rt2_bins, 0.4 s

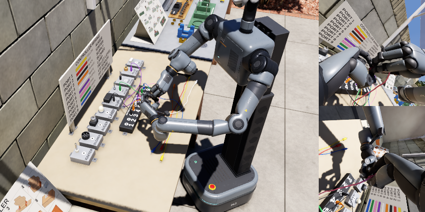R 537 -9 244, 50 -37 -79, 60 80 0, 5, tips 17 33 124, 24 54 126, 6 54 125, -13 41 66. L 545 -26 225, -60 -80 4, -78 58 -23, 0, tips 16 -34 107, 25 -55 109, 6 -45 64, -14 -42 57. Base. Camera 1090 1214 1361, -32 -67 -66, -91 41 3

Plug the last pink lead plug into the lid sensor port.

0 128 128 128 128 128 128 255 128 131 127 128 127 128 128 126 127 128 128 125 128 128 128 128 128 128 255 128 128 128 128 128 128 128 128 128 128 128 128 128 128 128
